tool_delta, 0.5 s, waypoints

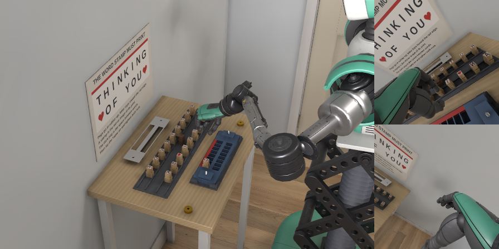R 243 661 1635, 0 100 0, -93 0 38, 96, tips 15 -12 123, 21 106 124, 4 106 125, -13 107 122, -28 104 102. L 61 1020 1320, -13 99 5, 92 14 -38, 10, tips 15 -29 124, 16 -65 125, 6 -43 73, -10 -41 65, -22 -40 58. Base. Camera 1939, 0 60 80, 100 0 0

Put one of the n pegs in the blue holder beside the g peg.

R500500500500500500500 L605458511503500500501t500499500i499500500m500500501r500500501l501500501 B500500500
